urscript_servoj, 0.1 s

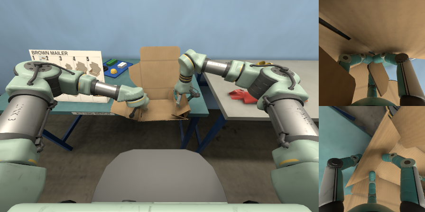R joints 92 26 -91 87 -123 109 113, 543 -124 52, 0 0 -100, -5 100 0, 51, tips 0 -32 145, 29 18 145, -29 18 145. L joints 97 26 -115 114 -160 85 170, 571 104 14, 63 1 -78, -4 100 -2, 0, tips 0 10 132, 4 -3 131, -5 -2 132. Torso joints 256. Base. Head 0 47. Camera 102 0 491, 68 0 -73, 0 -100 0
servoj([1.6005, 0.4613, -1.5912, 1.5267, -2.1539, 1.9006, 1.9751]) # right
rq_move(163) # right
set_thumb([0.000, -0.032, 0.145]) # right
set_index([0.029, 0.018, 0.145]) # right
set_middle([-0.029, 0.018, 0.145]) # right
servoj([1.6869, 0.4623, -2.0087, 1.9927, -2.7858, 1.4806, 2.9723]) # left
rq_move(255) # left
set_thumb([0.000, 0.010, 0.132]) # left
set_index([0.004, -0.003, 0.131]) # left
set_middle([-0.005, -0.002, 0.132]) # left
set_torso([0.256])
set_base([0.000, 0.000, 0.0000])
set_head([0.0018, 0.8227])

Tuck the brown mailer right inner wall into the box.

servoj([1.6007, 0.4574, -1.5932, 1.5196, -2.1537, 1.9011, 1.9715]) # right
rq_move(245) # right
set_thumb([0.000, -0.012, 0.138]) # right
set_index([0.008, 0.005, 0.136]) # right
set_middle([-0.010, 0.006, 0.137]) # right
servoj([1.6628, 0.4478, -2.0410, 1.9903, -2.8564, 1.5019, 3.0080]) # left
rq_move(227) # left
set_thumb([0.000, -0.009, 0.117]) # left
set_index([-0.016, 0.009, 0.108]) # left
set_middle([0.018, 0.010, 0.107]) # left
set_base([0.000, 0.000, -0.0002])
